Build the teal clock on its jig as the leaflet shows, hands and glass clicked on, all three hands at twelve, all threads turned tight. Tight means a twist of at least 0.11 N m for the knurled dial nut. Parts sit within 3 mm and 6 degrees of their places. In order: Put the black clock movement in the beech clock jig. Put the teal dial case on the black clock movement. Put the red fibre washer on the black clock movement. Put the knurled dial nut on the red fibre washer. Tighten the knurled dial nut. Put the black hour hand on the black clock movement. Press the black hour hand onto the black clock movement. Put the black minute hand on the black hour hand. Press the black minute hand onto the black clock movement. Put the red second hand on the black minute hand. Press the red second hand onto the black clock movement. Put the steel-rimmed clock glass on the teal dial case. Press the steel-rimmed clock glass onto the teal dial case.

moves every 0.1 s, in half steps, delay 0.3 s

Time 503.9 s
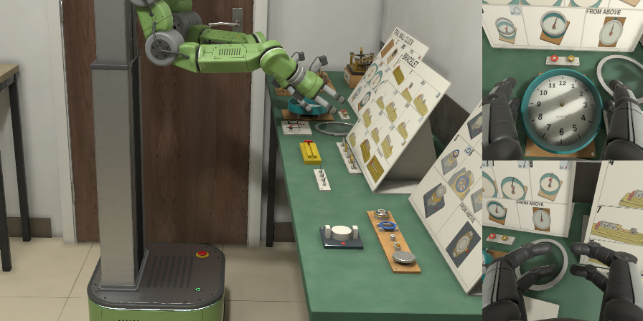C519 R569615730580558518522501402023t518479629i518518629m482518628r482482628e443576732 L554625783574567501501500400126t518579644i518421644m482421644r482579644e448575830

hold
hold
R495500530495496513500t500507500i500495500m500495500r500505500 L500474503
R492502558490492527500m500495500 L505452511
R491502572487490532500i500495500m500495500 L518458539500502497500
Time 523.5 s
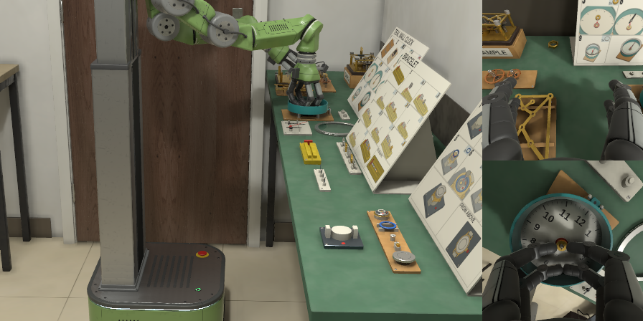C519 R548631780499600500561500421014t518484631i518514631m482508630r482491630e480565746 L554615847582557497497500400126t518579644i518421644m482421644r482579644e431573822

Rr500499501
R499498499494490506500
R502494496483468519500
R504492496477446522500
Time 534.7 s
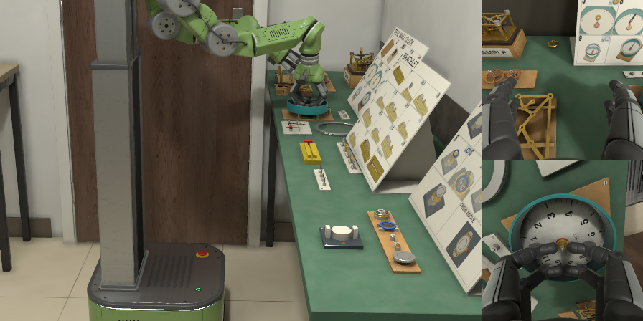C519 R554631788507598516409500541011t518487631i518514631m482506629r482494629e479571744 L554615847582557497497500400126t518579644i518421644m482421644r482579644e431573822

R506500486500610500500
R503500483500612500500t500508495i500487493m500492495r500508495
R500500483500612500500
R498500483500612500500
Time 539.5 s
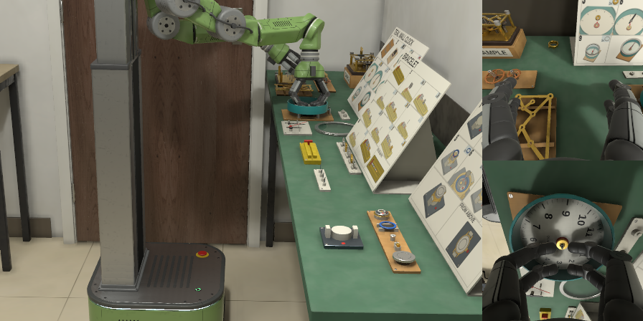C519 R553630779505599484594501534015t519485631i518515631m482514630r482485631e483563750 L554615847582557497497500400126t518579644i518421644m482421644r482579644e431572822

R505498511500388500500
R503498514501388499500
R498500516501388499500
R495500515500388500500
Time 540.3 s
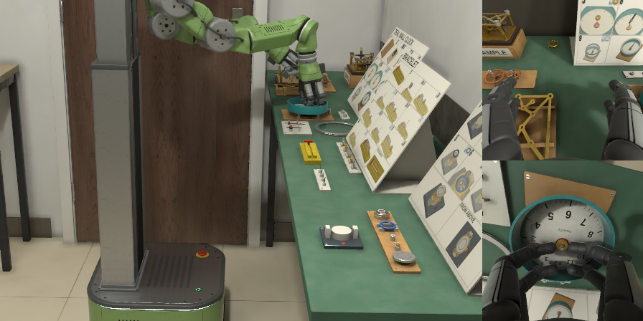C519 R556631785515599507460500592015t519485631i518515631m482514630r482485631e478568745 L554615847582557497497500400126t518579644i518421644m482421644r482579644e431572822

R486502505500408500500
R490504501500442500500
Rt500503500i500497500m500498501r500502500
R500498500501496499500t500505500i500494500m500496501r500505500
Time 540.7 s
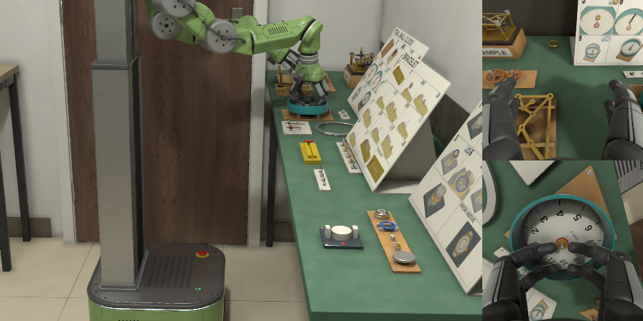C519 R553631788506598516407499538015t519485631i518515631m482514630r482485631e480569745 L554615847582557497497500400126t518579644i518421644m482421644r482579644e431572822

Rt500505500r500505500
R497500500t500500499i500499499m500495500r500505500
Rt500499499m500494500r500505500
Rr500505500
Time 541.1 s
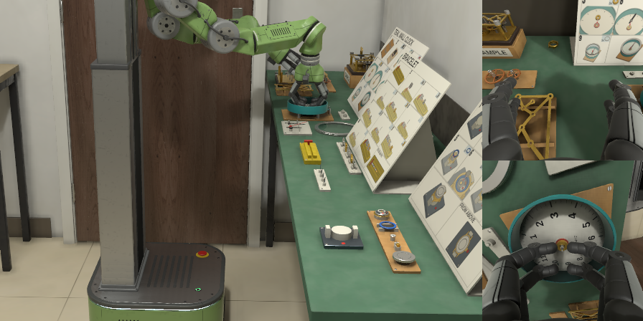C519 R553631788503598518402500520011t519487631i518514632m482512631r482488631e480569745 L554615847582557497497500400126t518579644i518421644m482421644r482579644e431572822

Rt500501499i500498499m500499499r500501499
Rt500504498i500494497m500497497r500503497
R499498499500502500500i500493497m500496496r500504496
R501498499500522500500t500504498
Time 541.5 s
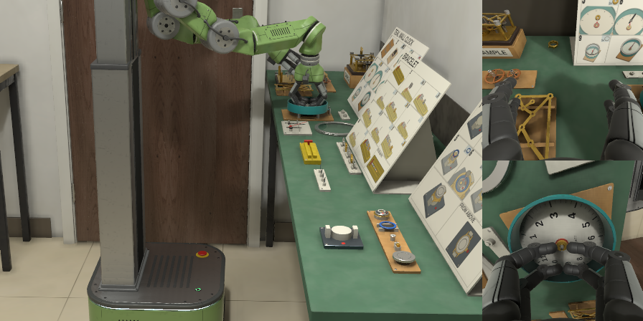C519 R552631788503598518402500520012t519486630i518514631m482507631r482493631e480569745 L554615847582557497497500400126t518579644i518421644m482421644r482579644e431572822

R504500496500544500500r500503498
R507500496500566500500r500503499e490508498 Le500498500
R509500492500584500500
R509500489500598500500
R509500486500606500500t500505498i500492496m500495498r500505498
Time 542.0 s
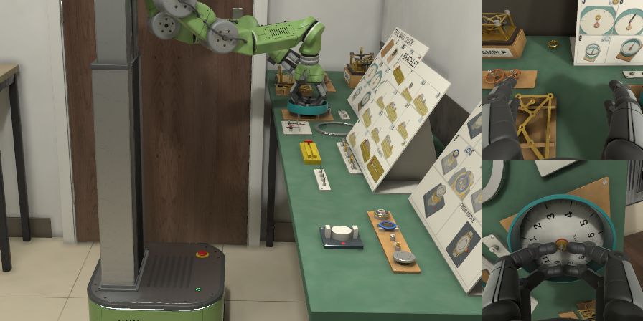C519 R553631788507598516409500541011t519486630i518513631m482506629r482494629e479569744 L554615847582557497497500400126t518579644i518421644m482421644r482579644e431572822

R506500486500612500500
R503500483499614501500t500507497i500490495m500493497r500506497
R499500482500614500500i500489494m500493496r500507496
R496500482500612500500t500508496i500488494m500492495r500508496
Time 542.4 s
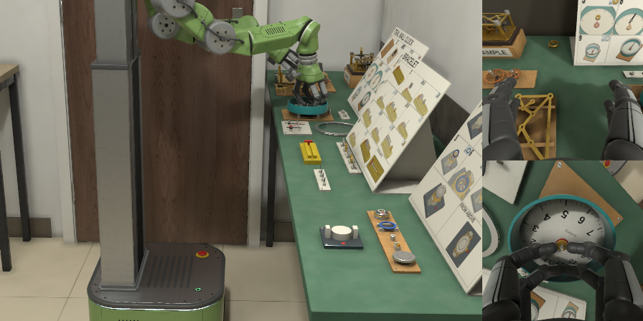C519 R556631785516598508458499591011t519486631i518513631m482506629r482494629e478569745 L554615847582557497497500400126t518579644i518421644m482421644r482579644e431572822

R492500483500612500500
R490500484499614501500
R488500487499614501500
R485500490500614500500e521486513 Le500498500
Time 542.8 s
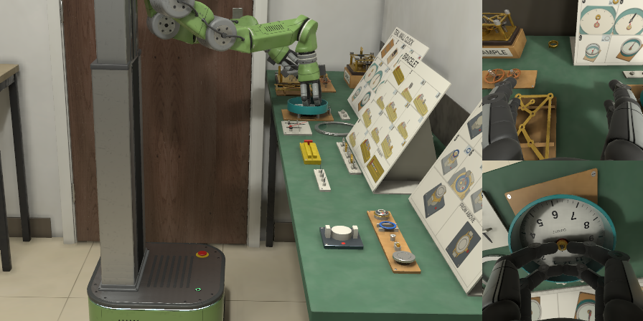C519 R556631782516599494537499593011t519487631i518513631m482506629r482494629e479566747 L554615847582557497497500400126t518579644i518421644m482421644r482579644e431572822

R482500493499612499500
R499498499500502500500
hold
hold
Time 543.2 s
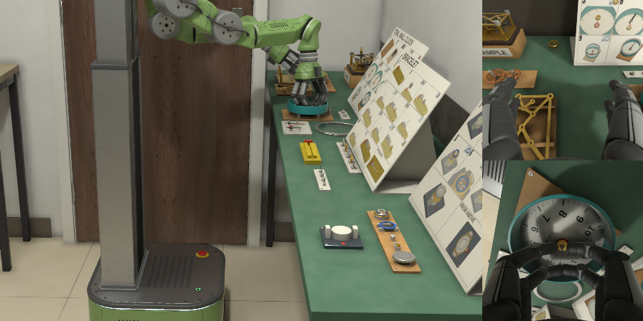C519 R554631779509599486585500553011t519487631i518513631m482506629r482494629e482563749 L554615847582557497497500400126t518579644i518421644m482421644r482579644e431572822

hold
hold
Re500488500 L518498513e524490508
L539498526e548496515
L556498538e563504523
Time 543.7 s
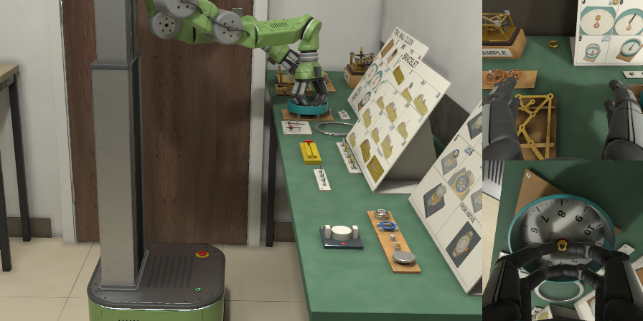C519 R554631779508599486585500552011t519487631i518513631m482506629r482494629e482563750 L554615847582557497497500400126t518579644i518421644m482421644r482579644e431572822

L561502544e569512525
Re500500500 L561496544e569510528
L556496538
L546498531
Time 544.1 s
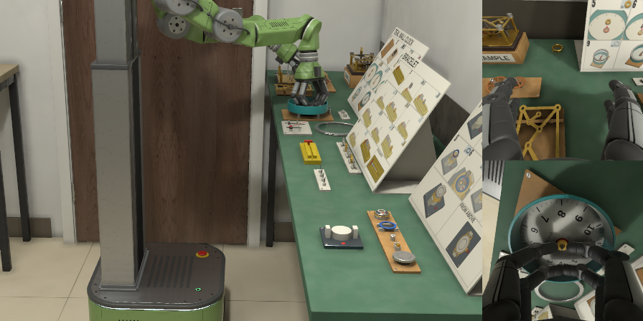C519 R554631779508599486585500552011t519487631i518513631m482506629r482494629e483562750 L565615855582557497496500400126t518579644i518421644m482421644r482579644e443572827

L536498523
L520498515
hold
hold
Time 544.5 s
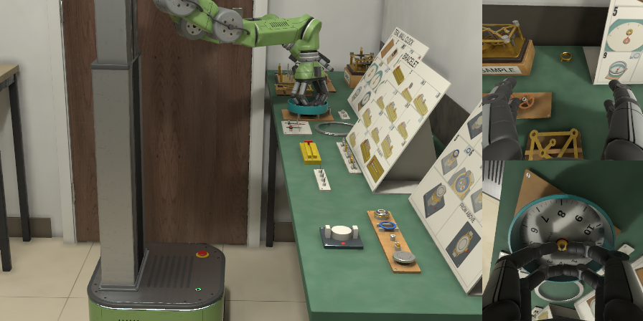C519 R554631779508599486585500552011t519487631i518513631m482506629r482494629e482562750 L576615862582557497496500400126t518579644i518421644m482421644r482579644e454573832

hold
R494500497499522499500
R492500494499544499500
R489500494500564500500
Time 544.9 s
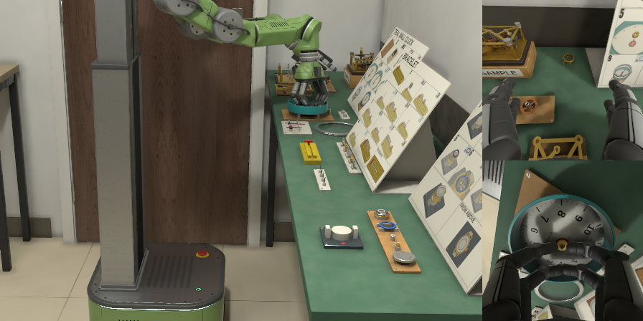C519 R554631779508599485586500551011t519487631i518513631m482506629r482494629e482562750 L577615863582557497497500400126t518579644i518421644m482421644r482579644e455573832

R486500494500578500500
R483500497500592500500
R483500500500600500500
R484500501500604500500
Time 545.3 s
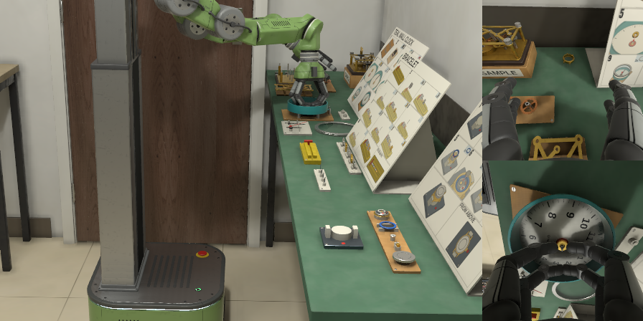C519 R552631779502598483599500512011t519487631i518513631m482506629r482494629e485559751 L577615863582557497497500400126t518579644i518421644m482421644r482579644e455573832

R484500504500604500500
R487500507500604500500
R487500510500604500500
R490500510500600500500e506490494
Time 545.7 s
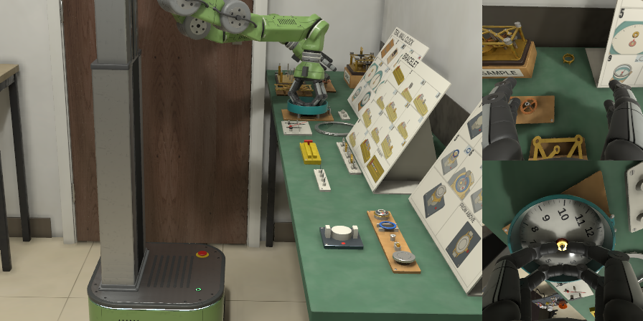C519 R549631779490598486581500441011t519487631i518513631m482506629r482494629e489554752 L577615863582557497497500400126t518579644i518421644m482421644r482579644e455573832

R493500510500592500500e502494493
R494500508500576500500e502496493
R496500507500558500500
R497500503500532500500
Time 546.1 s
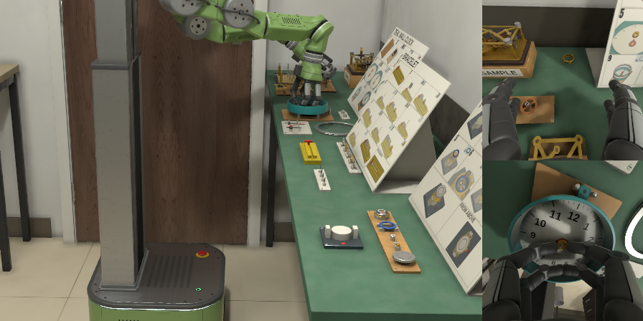C519 R547631783483598497515500401011t519487631i518513631m482506629r482494629e490551751 L577615863582557497497500400126t518579644i518421644m482421644r482579644e455573832

hold
hold
Rt500506496i500490495m500494496r500506496
Rt500502499i500497499m500498499r500502499
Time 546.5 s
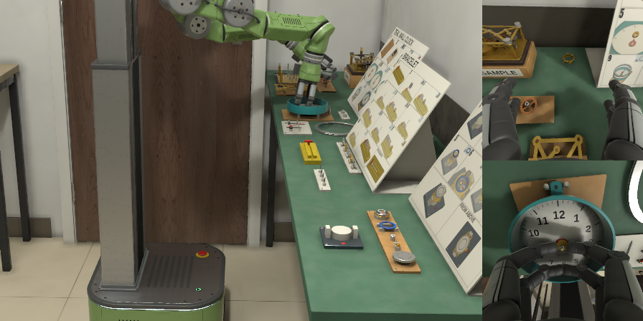C519 R547631783483598501495500400011t519487631i518513631m482506629r482494629e490551750 L577615863582557497497500400126t518579644i518421644m482421644r482579644e455573832

Rt500499500i500501500m500501500r500499500
Rt500498500
Rt500497500i500503500m500502500r500498500
Rt500497500i500504500m500502500r500498500
Rt500497500i500504500m500503500r500497500
Rt500500499i500501500m500506501r500494501
Rt500501500i500499500r500494501
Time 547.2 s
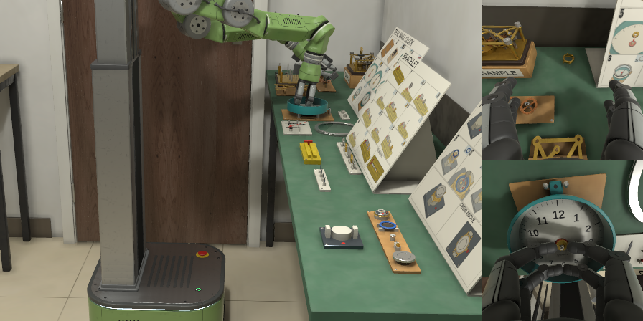C519 R547631783482598501495500400014t519484631i518515631m482508630r482492630e490551750 L577615863582557497497500400126t518579644i518421644m482421644r482579644e455573832

Rt500502500m500505501
R499498499500496500500i500498499
R499496496500478500500
R499494493500454500500
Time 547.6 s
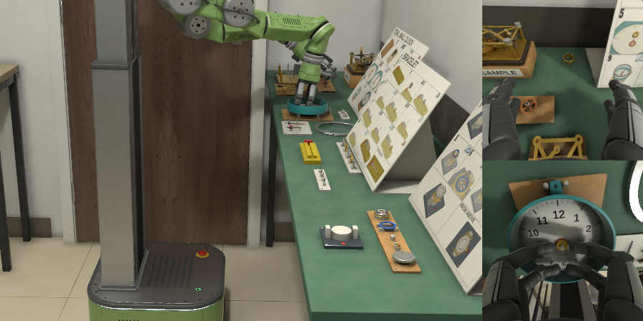C519 R547631783482598501495500400017t519484631i518517631m482513631r482487630e490551750 L577615863582557497497500400126t518579644i518421644m482421644r482579644e455573832

R500494489500432500500
R502496484500416500500
R505498485500402500500
R507498487501392499500
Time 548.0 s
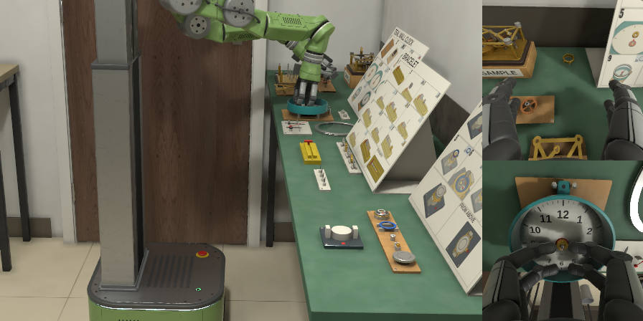C519 R547631783483598497518500402015t519485631i518515630m482515631r482485631e490551751 L577615863582557497497500400126t518579644i518421644m482421644r482579644e455573832

R509500489500388500500
R510500490500388500500e482528498 Le501498501
R513500493500388500500e479530495 Le501496501
R514498497500388500500
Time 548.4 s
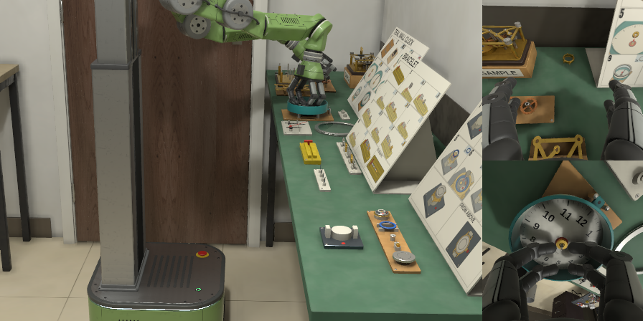C519 R549630780489599487579500439015t519485631i518515630m482515631r482485631e488554752 L577615863582557497497500400126t518579644i518421644m482421644r482579644e455573832

R514498500500390500500
R514498503500390500500e489510494 Le500508500
R511500506500388500500
R511498509501386499500
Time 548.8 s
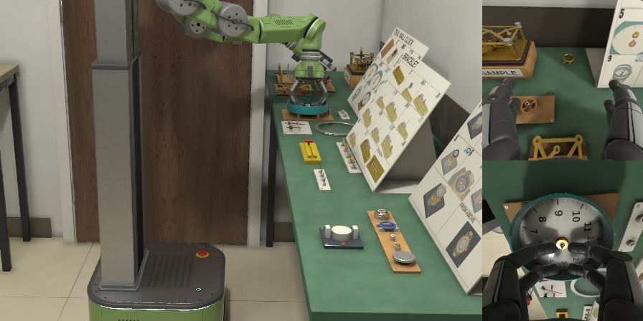C519 R553630779504599483597500525015t519485631i518515630m482515631r482485631e484560750 L577615863582557497497500400126t518579644i518421644m482421644r482579644e455572832

R507500510501386499500
R505498511500388500500
R503498514500388500500
R500500514500388500500
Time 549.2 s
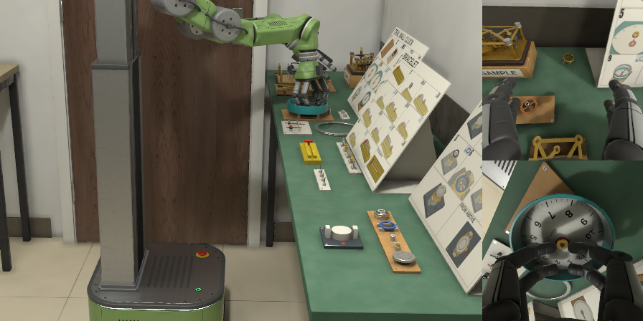C519 R556630781514599490557500582015t519485631i518515630m482515631r482485631e479563748 L577615863582557497497500400126t518579644i518421644m482421644r482579644e455573832

R495500515500388500500
R491498514501388499500
R490498510501388499500
R489500508500390500500
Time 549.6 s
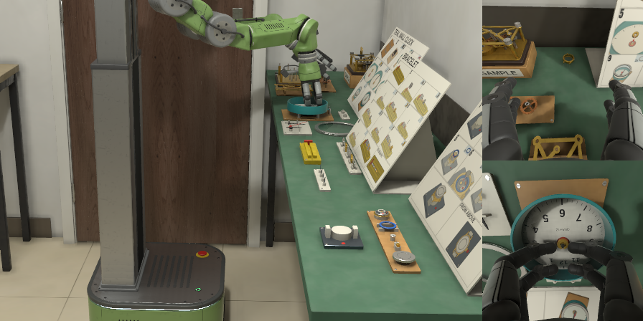C519 R556630785516599505469500595015t519485631i518515630m482515631r482485631e478565745 L577615863582557497497500400126t518579644i518421644m482421644r482579644e455573832

R487500510500398500500
R487502504500412500500
R490502501500446500500
R494502500t500503500i500497500m500497500r500503500
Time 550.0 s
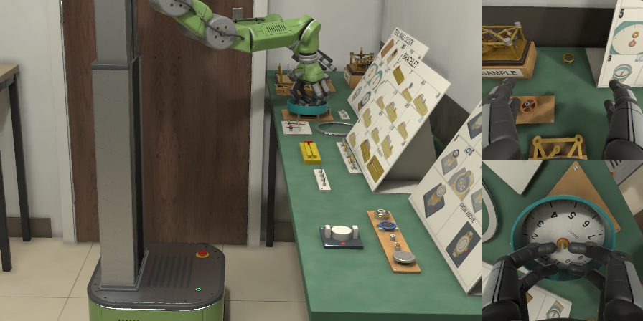C519 R554630787509598515415500553015t519485631i518515630m482515631r482485631e479566744 L577615862582557497497500400126t518579644i518421644m482421644r482579644e455573832

Rt500506500i500495500m500494500r500505500
Rr500505500
R499498499t500500499i500499500m500494500r500505500
Ri500500499m500494500r500505500
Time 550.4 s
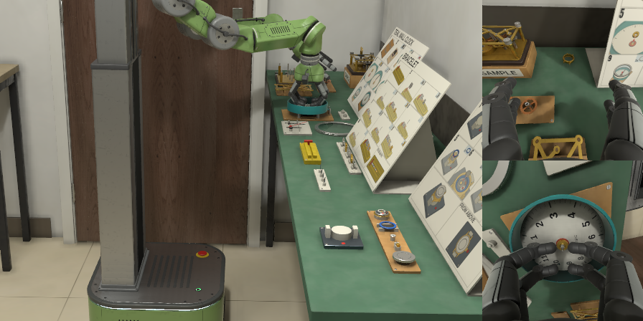C519 R553631788504598517403500523012t519486631i518514630m482514631r482486631e480566745 L577615863582557497497500400126t518579644i518421644m482421644r482579644e455573832

Rm500494500r500505500
Rt500502499i500497499m500498498r500501499
Rt500505498i500493497m500495496r500505496
Rt500508497i500489495m500492494r500509494
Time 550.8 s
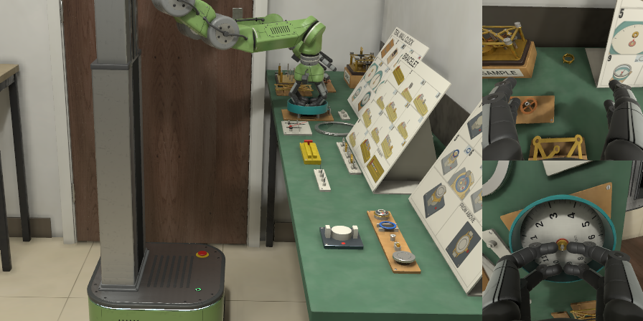C519 R553631788504599517403500523011t519486631i518513631m482507631r482492631e480566745 L577615863582557497497500400126t518579644i518421644m482421644r482579644e455573832

Rt500508496i500487494m500491494r500509494
R499500499500504500500i500487493r500509495
R501500499500522500500t500508495
R504500496500546500500
R507500493501568499500
R509500492500584500500
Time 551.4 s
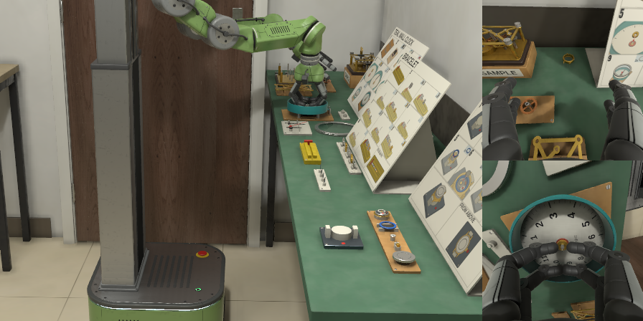C519 R553631788504599517403500526010t519487631i518514631m482505630r482494629e480566745 L577615863582557497497500400126t518579644i518421644m482421644r482579644e455573832

R509500489500598500500
R507500487500608500500
R505500485500612500500
R503500483500612500500
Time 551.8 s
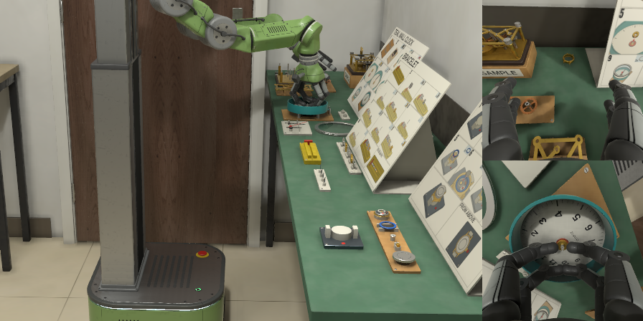C519 R555631786512599512429500571010t519487631i518514631m482505630r482494629e478566745 L577615863582557497497500400126t518579644i518421644m482421644r482579644e455573832

R499500482499612499500
R495500483499612499500
R492500483501612499500
R490500484501612499500
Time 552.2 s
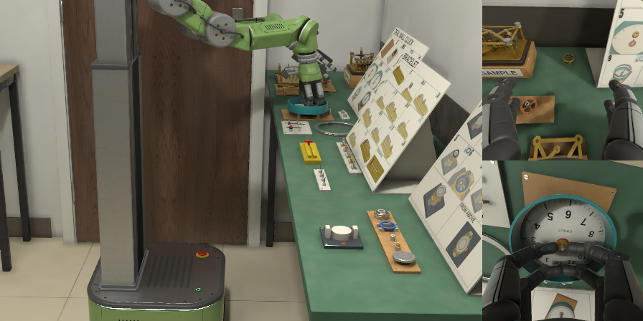C519 R556631783517599500502500600010t519487631i518514631m482505630r482494629e478563746 L577615863582557497497500400126t518579644i518421644m482421644r482579644e455573832

R488500487500612500500
R485500490500612500500
R485500493500612500500
R483500494500612500500
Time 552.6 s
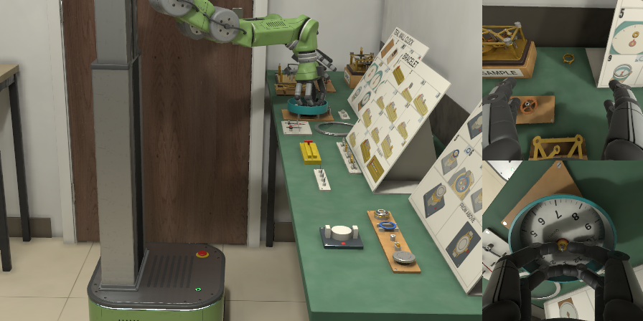C519 R555631780512598487574500567010t519487631i518514631m482505630r482494629e482559749 L577615863582557497497500400126t518579644i518421644m482421644r482579644e455573832

R482500498500612500500
R482500501500614500500
R483500505500612500500
R484500507500612500500
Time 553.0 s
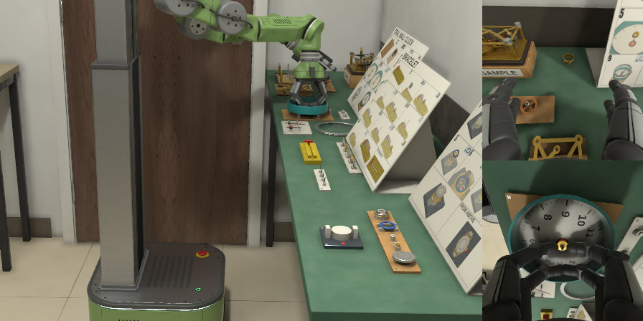C519 R551631779499598483600500492010t519487631i518514631m482505630r482494629e487554752 L577615863582557497497500400126t518579644i518421644m482421644r482579644e455573832

R487500510500612500500
R490500513500612500500
R493500513500604500500
R496500510500588500500
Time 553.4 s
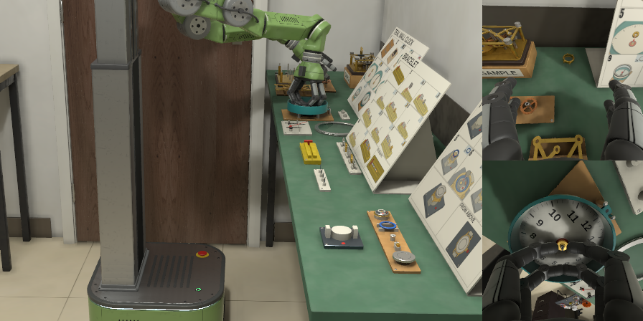C519 R548631780486598489563500422010t519487631i518514631m482505630r482494629e491549752 L577615863582557497497500400126t518579644i518421644m482421644r482579644e455573832

R497500506500554500500
hold
hold
hold
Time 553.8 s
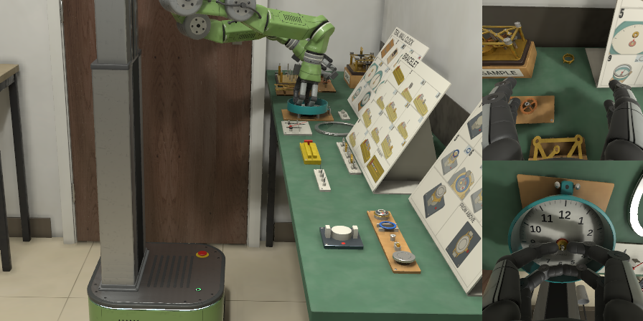C519 R547631783482598500499500400010t519487631i518513631m482505630r482494629e492546751 L577615863582557497497500400126t518579644i518421644m482421644r482579644e455573832

Rt500504498i500493497m500495498r500504498
Rt500500499i500499500m500499500r500501500
Rt500499500i500501500m500501500r500499500
Rt500498500i500502500m500502500r500499500
Rt500497500i500503500m500502499r500498499
Rt500496500i500504500m500503499r500497499
Rt500498500i500502500m500507500r500494500
